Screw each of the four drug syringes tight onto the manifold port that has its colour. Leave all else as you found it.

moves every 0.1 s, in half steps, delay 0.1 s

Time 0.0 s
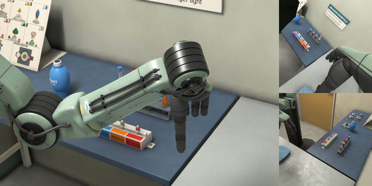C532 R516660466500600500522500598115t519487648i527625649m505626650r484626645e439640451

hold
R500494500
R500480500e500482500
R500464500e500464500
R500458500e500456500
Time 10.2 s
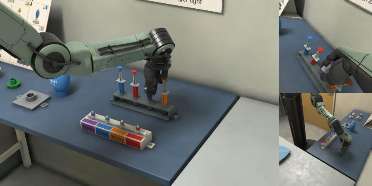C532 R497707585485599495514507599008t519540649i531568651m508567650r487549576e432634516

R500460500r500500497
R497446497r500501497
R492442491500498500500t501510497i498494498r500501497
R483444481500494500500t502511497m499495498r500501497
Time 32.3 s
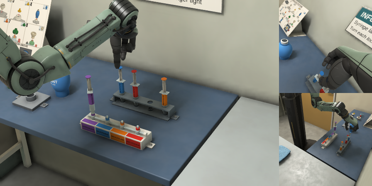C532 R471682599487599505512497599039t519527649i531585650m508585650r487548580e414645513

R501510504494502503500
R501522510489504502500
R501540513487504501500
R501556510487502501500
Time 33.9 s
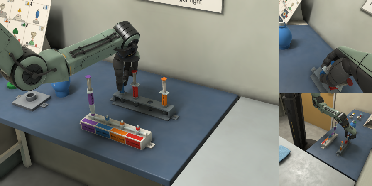C532 R471707600485599496514507599018t519537649i531575650m508573650r487548580e415643517

Rt500504500i500495500
Rt500499500i500495500m500501500
Rt500499500i500495500
Rt500503499i499499499m500498499
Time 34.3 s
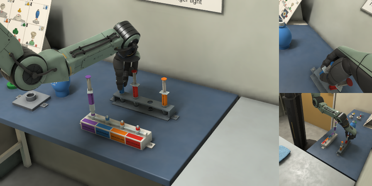C532 R471707601485599496514507599012t520539649i531570650m508569650r487548580e415643517

Rt501508498i499499499m500495499r500500499
Rt501511497i499499499m500494498r500500496
Rt501509498
Rm499495498r500500496
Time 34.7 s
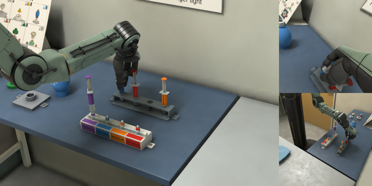C532 R471707601485599496514507599010t520540648i531569650m509569650r487548578e415643517

R500498500t500508498i500497499r500500497
R500490500r500500497
R500480500r500500497
R500464500i499497499r500501497
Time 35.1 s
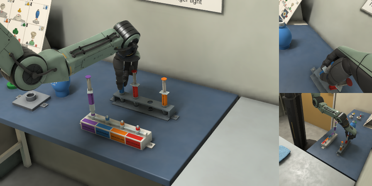C532 R471706601485599496514506599009t520540648i531568650m508569650r487548574e415643517

R499450499t500509498m500494498r500501497
R496444493r500501497
R491444484499498501500
R482450465499492501500t500510497i499497499m500493497r500501498
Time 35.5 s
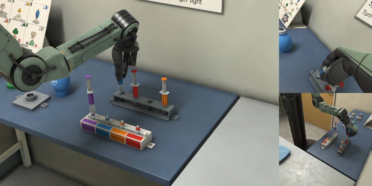C532 R471696600486599496514506599009t520541649i531568649m508569650r487549570e414644516

R480460445499486501500r500502499
R487476426499478501500
R499488415500470500500r499502499
R503498411500468503500
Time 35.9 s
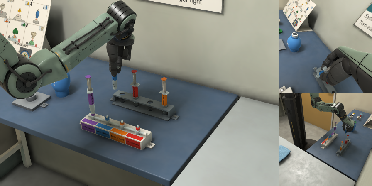C532 R468687588487599494504507600008t520541649i530568649m509569650r487551568e412646511

R505502412500468503500
R495506419499474501500
R482510432497480500500
R480510454499488501500
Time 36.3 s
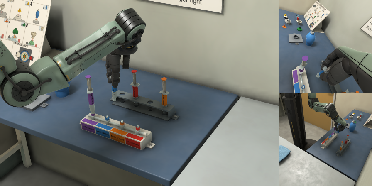C532 R468687569488599492482506598008t520541649i530568649m509569650r486552567e412648504

R484508474499494501500
R494504487
R500502497499498501500
hold
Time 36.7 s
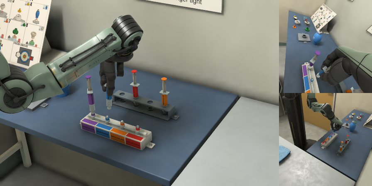C532 R465689562489599491476507597008t520541649i530568649m509569650r486552567e409650501

hold
R496500496500500497500
R491502490500500494500i500497499m499492496
R487504482500500492500
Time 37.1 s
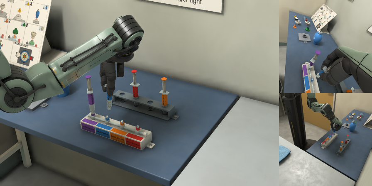C532 R465689562489599490476507597008t520541649i530568649m509569650r486552567e409650501

R484506479501500489500
R485508484502500490500
R489510488500500494500
R495512494500500497500
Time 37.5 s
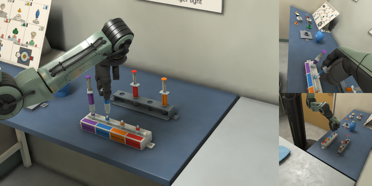C532 R462690558496600491476508597008t520541649i531568649m508569650r486552567e402652497

R499510499
R500510500
R500508500
R500506500
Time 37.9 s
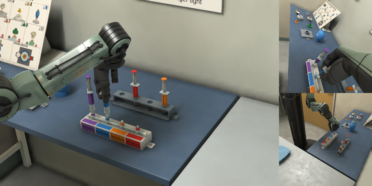C532 R461693557497600491477508597008t520541649i531568649m508569650r486552567e400653496

R500504500i500498500
hold
hold
R500504500500520500500
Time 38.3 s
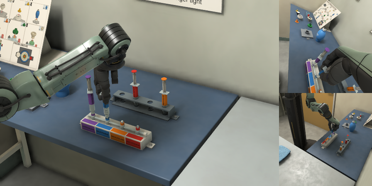C532 R461693557497600491477508597008t520541649i531568650m508568650r486552567e400653496

R500504500500542500500
R500504500499560501500
R500504500499574501500
R501504499499578501500
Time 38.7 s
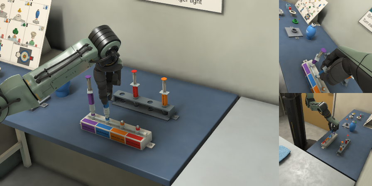C532 R461693557494600492511508599008t520541649i531568650m508568650r486552567e394654493

R501504499498574504500
R501504499498570504500
R500504497498568504500t498509497
R500504497500568506500
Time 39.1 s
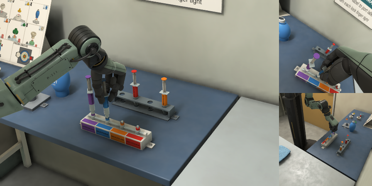C532 R461693557488599496562510578008t520541649i531568650m508568650r486552567e384656489

R500504497500568506500
R499502499500566506500
R497502497501566504500
R497502497503568506500
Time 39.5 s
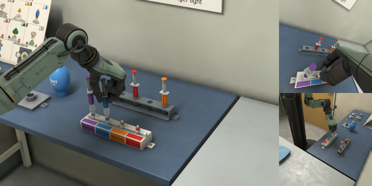C532 R462693557484599504591513539009t519540648i531567650m508569650r486552567e380656487

R497502497503568506500
R497502497503568506500
R497500497503568506500t500511497i499499499
R496500498501570504500
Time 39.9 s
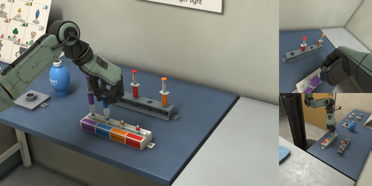C532 R462693557486598515598516489009t519540648i531567650m508569650r486552567e380656488

R496500498501572501500
R496498498501574501500
R494498500500576503500
R496498501500568503500
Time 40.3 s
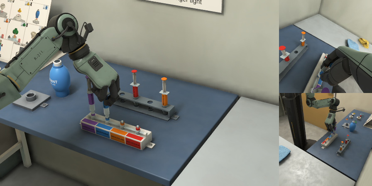C532 R461693557496598521577517438009t519540649i531568649m508569650r486552567e384655494

R497498500501554501500
R497496500501536501500
hold
Rt501510498m499490496
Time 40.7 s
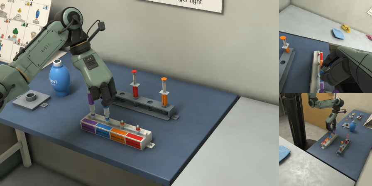C532 R461693557503598522550517415009t518540648i531568649m508570650r486552567e389654501

hold
Rm499491496
Rt501505499i500499500m500496498
R500498500t500500499i500499500m501501500
R500498500503498500500t500499500i500501500
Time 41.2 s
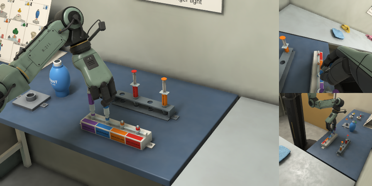C532 R461693557503598522551517415009t519540649i531569650m508569650r486552567e390654502

R500498500503496500500m500502500
R501500499504496502500t500499500i500501500
R501502499503494503500t500498500i500501500m500502500
R501502499503484503500t500495500i500505500m500506500r500499501
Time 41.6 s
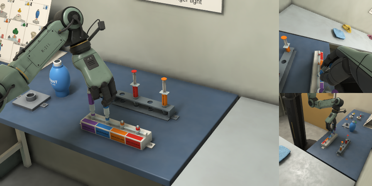C532 R461693557502597524552519417013t519539649i531570650m508571650r486552567e389654501

R501502499503472503500t500492500i500509500m500509500r500498505
R500500500501456501500t500494500i500509500r501497508
R501500501501440499500r501497508
R499500501499428496500r500499506
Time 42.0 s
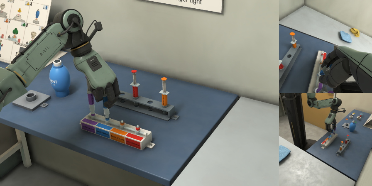C532 R461693557494597524569522431028t519532649i531578650m508579650r486550572e387655497

R497498503497424494500r500500504
R497500503499424493500r500500503
R497500500502430496500
R500500500501434499500
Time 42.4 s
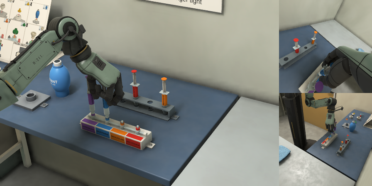C532 R460693557485597517596518478030t519531649i531580650m508581650r487549579e382656489

R503500500501434499500
R501500499500434500500
R501500499500434500500
R503500500501434499500
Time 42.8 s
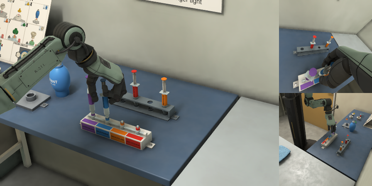C532 R460693557479597508594518528030t519531649i531580650m508581650r487548579e380656487

R501500501501432499500
R501500501500432500500
R501500501500430500500
R503500503500426500500
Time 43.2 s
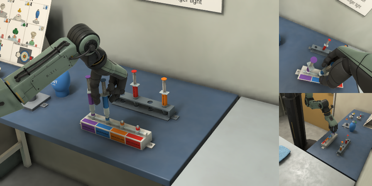C532 R460693556478598497568517571030t519531649i531580650m508581650r487548579e385656490

R503500503500424500500t501503499i500498500m500497499
R501500501499420501500t501507499i500495500m500494499
R500500503499416501500t501506500
R501498504500430500500i500495500m500495500
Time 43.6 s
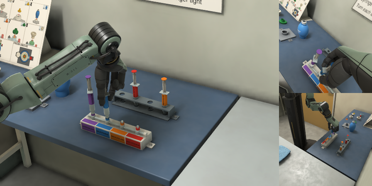C532 R461693556484598485516518597025t519534648i531579650m508578650r487548579e397654495

R500498506500450500500t500503500i500495500m500496500
R498500504500472500500t500504500i500495500m500496500
Rt500504500i500495500m500495500
Rt500504500i500495500m500496500
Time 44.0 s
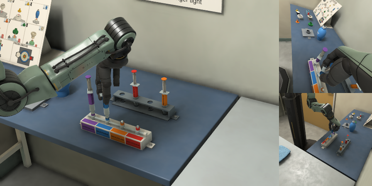C532 R462693557491598480477517596014t520539649i531572650m508572650r487548579e405651500

R499500499499500501500t500499500i500495500m500498500
Rm500501500
Rt500507498i499498499m500496498
Rt501513496i498495497m500494497r500500497
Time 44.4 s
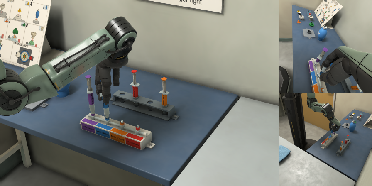C532 R461693557491597480476518595011t520539649i532568651m508570650r487548579e405651500

R500500497500502500500t501517495i498493497m500492497r500500496
R501500499500516500500t502517495i498492497m499491496
R501500499500536500500t501516495m499490496r500500497
R500500497500558500500t501514496i499494498m499491496r500500497
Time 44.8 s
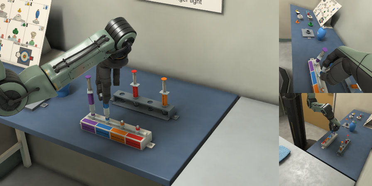C532 R461693557490597480481518597008t520542648i531568650m508571650r487548576e404651500

R500500497500576500500t501513496r500500497
R502500496500580500500t502511497i499495498m500492497r500501497
R500500497499578499500t502513496i498494498m500491496r500501497
R499500496499576499500t502515496m500490496r500501497
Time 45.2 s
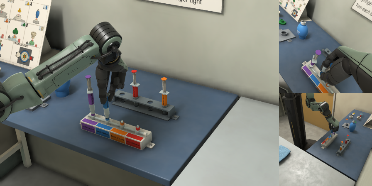C532 R461693557481597489532517593008t519542648i531567650m508571650r487549572e394654494

R499500496500572500500t502516495i498493497r500501497
R497500497499570501500t502515495
R497500497499570501500m499489495r500501498
R497500497500568500500
